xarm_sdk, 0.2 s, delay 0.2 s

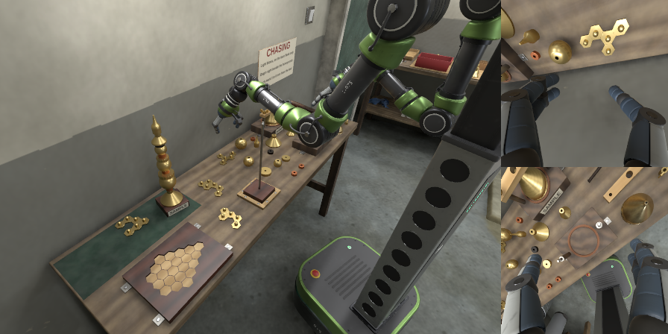R 474 -122 213, 32 6 -95, -32 -93 -17, 126, tips 0 -75 146, 12 74 147, -12 74 147. L 654 308 146, 35 -14 -93, 8 99 -11, 74, tips 0 46 146, 12 -45 147, -12 -45 147. Base. Camera -238 851 736, 63 -48 -61, -59 -81 2
right.set_servo_cartesian([473.9, -121.8, 213.5, -170.1, -16.1, -21.9])
right.set_gripper_position(850)
right.move_thumb(0.0, -74.9, 145.6)
right.move_index(11.5, 73.6, 146.7)
right.move_middle(-11.5, 73.6, 146.7)
left.set_servo_cartesian([654.2, 308.1, 146.2, -173.0, 21.0, 177.6])
left.set_gripper_position(496)
left.move_thumb(0.0, 45.9, 145.7)
left.move_index(11.5, -44.8, 146.9)
left.move_middle(-11.5, -44.8, 146.9)
base.move(0.0, 0.0, 0.0)

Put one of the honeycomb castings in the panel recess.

right.set_servo_cartesian([473.8, -121.9, 213.2, -170.1, -16.1, -21.9])
left.set_servo_cartesian([649.7, 316.2, 108.0, -177.2, 8.3, 160.4])
left.set_gripper_position(501)
left.move_thumb(0.0, 46.5, 146.0)
left.move_index(11.5, -45.2, 146.9)
left.move_middle(-11.5, -45.2, 146.9)
